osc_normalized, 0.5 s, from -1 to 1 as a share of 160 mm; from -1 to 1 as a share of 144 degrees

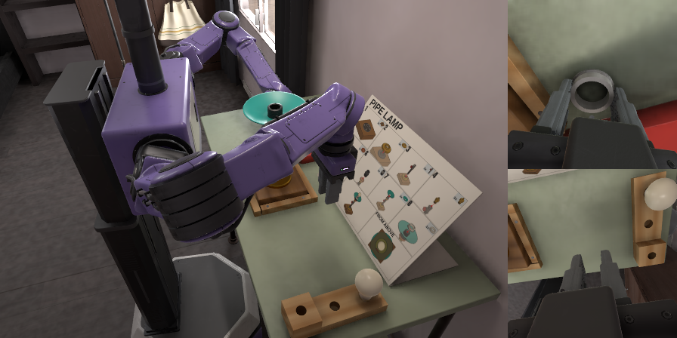R 410 -240 991, 0 0 -100, 18 -98 0, 22. L 374 197 779, 0 -1 -100, 40 92 -1, 51. Base. Camera 210 -781 1545, 6 76 -65, 99 -12 -5

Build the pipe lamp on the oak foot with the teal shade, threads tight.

[0.000, 0.000, 0.000, 0.000, 0.000, 0.000, 0.52, 0.021, -0.004, 0.239, 0.000, 0.000, 0.031, 0.13, 0.000, 0.000, 0.000]
